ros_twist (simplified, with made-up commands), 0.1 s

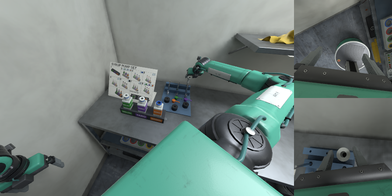R 456 -825 161, 44 -37 -82, -65 -76 0, 53. L 437 231 119, 0 0 -100, 0 -100 0, 110. Base. Head -40 44. Camera 117 -54 632, 55 -46 -70, -64 -77 0

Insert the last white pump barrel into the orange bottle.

right_twist: {linear: {x: 0.001, y: -0.003, z: -0.005}, angular: {x: 0.00, y: 0.00, z: 0.00}}
right_gripper: {position: 0.053}
left_twist: {linear: {x: 0.000, y: 0.000, z: 0.000}, angular: {x: 0.00, y: 0.00, z: 0.00}}
left_gripper: {position: 0.110}
cmd_vel: {linear: {x: 0.000, y: 0.000}, angular: {z: 0.00}}
head: {pan: 0.00, tilt: 0.00}
